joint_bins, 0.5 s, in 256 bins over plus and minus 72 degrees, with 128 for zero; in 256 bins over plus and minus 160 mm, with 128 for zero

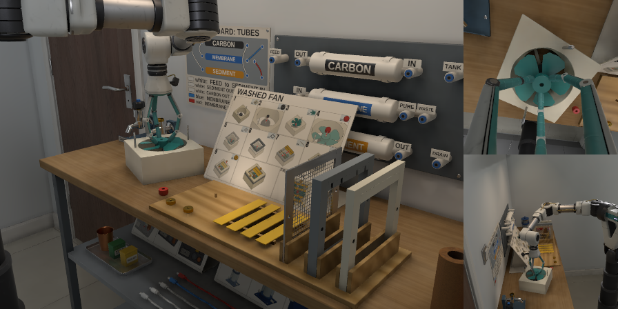R joints 88 43 -103 86 -91 76 -7, 553 -182 105, 0 0 -100, -63 -77 0, 37, tips 0 -22 198, 22 14 199, -23 14 199. Torso joints 478. Base. Camera -600 -951 513, 86 39 -32, 41 -91 -1

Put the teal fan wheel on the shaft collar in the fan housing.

128 128 128 128 128 128 128 33 128 128 128 128 128 128 128 128 128 128 128 128 128
